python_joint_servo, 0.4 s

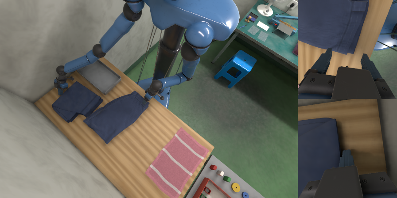R joints 27 40 39 25 -51 -43, 719 -458 29, 59 7 -81, 10 -99 -1, 0. L joints -19 -24 139 2 -102 -70, 304 130 93, 20 -10 -97, -98 -1 -20, 80. Torso joints 692. Base. Camera 672 341 1178, -32 -18 -93, -64 77 8
right.servo_j([0.468, 0.707, 0.681, 0.430, -0.886, -0.757])
right.gripper.move(0.000)
left.servo_j([-0.338, -0.420, 2.430, 0.030, -1.782, -1.228])
left.gripper.move(0.080)
torso.move(0.692)
base.move(0.000, 0.000, 0.000)

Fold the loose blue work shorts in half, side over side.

right.servo_j([0.452, 0.687, 0.713, 0.416, -0.890, -0.730])
